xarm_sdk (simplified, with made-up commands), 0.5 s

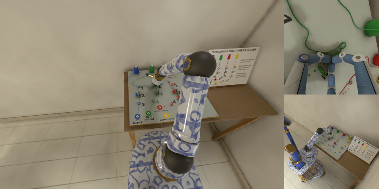R 632 -42 786, 45 2 -89, 47 -85 22, 4, tips 0 -10 132, 9 4 130, -9 5 132. Base. Head -6 51. Camera 15 142 1430, 62 -7 -78, -11 -99 0
arm.set_servo_cartesian([632.1, -41.8, 785.9, 166.0, -23.1, 34.5])
arm.set_gripper_position(26)
arm.move_thumb(0.0, -10.5, 131.9)
arm.move_index(8.5, 4.3, 130.3)
arm.move_middle(-9.4, 4.7, 132.1)
base.move(0.0, 0.0, 0.0)
head.move(-6.5, 51.4)

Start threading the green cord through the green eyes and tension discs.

arm.set_servo_cartesian([628.1, -42.2, 784.7, 166.0, -23.0, 34.5])
arm.set_gripper_position(17)
arm.move_thumb(0.0, -10.4, 131.7)
arm.move_index(8.4, 4.7, 131.3)
arm.move_middle(-8.1, 3.1, 131.1)
base.move(0.1, 0.0, 0.0)
head.move(-6.4, 51.4)
